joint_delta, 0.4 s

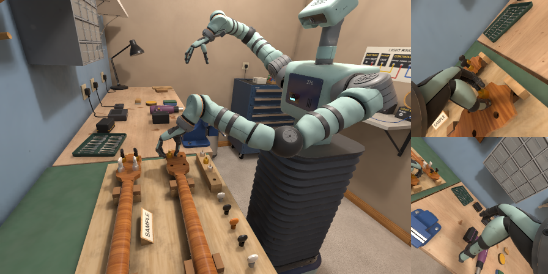R joints 149 93 -123 112 -103 77 -159, 465 -314 358, 0 0 -100, 100 0 0, 81, tips 13 -10 103, 18 89 104, 3 90 105. L joints 65 16 -36 67 50 -94 72, 642 53 70, 0 0 -100, -100 -1 0, 27, tips 12 -19 104, 20 -59 105, 6 -59 105. Torso joints 280. Base. Camera 697 663 423, -26 -87 -42, -96 27 6

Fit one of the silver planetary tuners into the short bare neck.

L511503514514518466507501t500500500i500500500m500500500 B500500500
